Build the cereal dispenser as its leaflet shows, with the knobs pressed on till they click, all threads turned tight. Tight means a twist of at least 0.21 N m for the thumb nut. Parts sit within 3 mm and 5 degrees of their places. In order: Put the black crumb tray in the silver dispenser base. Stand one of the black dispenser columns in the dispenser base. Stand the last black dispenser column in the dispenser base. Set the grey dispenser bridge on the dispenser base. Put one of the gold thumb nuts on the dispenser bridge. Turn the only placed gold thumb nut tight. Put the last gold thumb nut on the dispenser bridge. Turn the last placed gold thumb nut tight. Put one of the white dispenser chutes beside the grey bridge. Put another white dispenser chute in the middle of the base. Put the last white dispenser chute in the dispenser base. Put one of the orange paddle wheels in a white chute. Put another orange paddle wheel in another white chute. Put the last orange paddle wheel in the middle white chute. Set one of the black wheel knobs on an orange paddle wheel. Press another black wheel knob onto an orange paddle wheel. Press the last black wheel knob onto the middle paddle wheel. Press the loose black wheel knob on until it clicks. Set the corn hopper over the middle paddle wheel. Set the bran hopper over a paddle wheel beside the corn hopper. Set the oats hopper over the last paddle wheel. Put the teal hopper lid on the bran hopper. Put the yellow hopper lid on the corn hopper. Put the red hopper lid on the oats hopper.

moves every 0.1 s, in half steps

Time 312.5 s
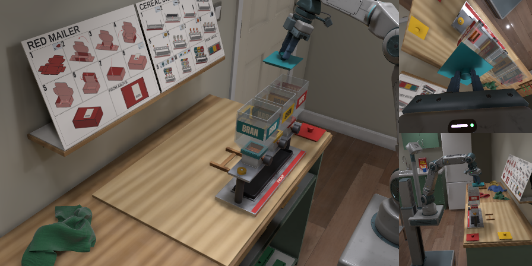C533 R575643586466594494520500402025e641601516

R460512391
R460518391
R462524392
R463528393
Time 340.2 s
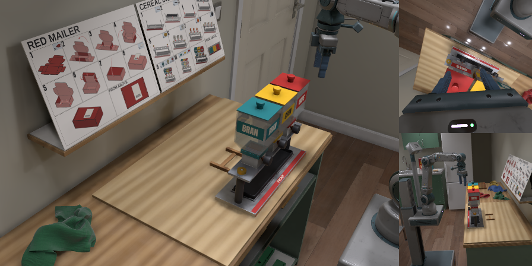C533 R602645567500600500494500400070e646593491

hold
R500502500
hold
hold
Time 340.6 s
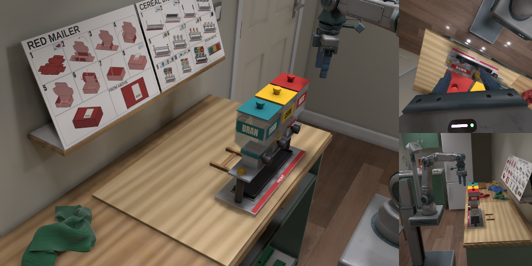C533 R603645566500600500494500400070e647593490

hold
R499500502
hold
hold
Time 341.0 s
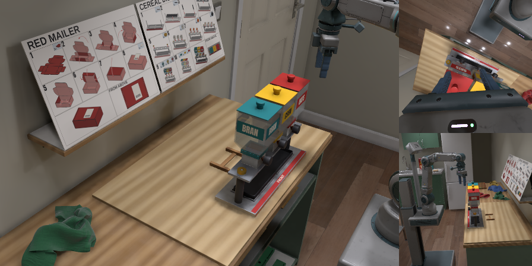C533 R603645567500600500494500400070e647593490

hold
hold
hold
hold
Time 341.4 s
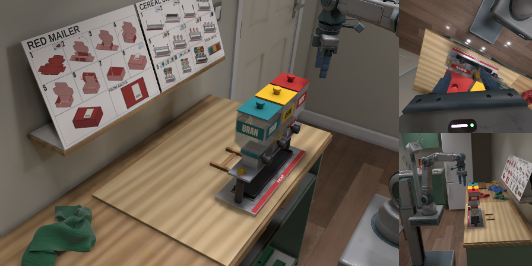C533 R603645567500600500494500400070e647593490

done
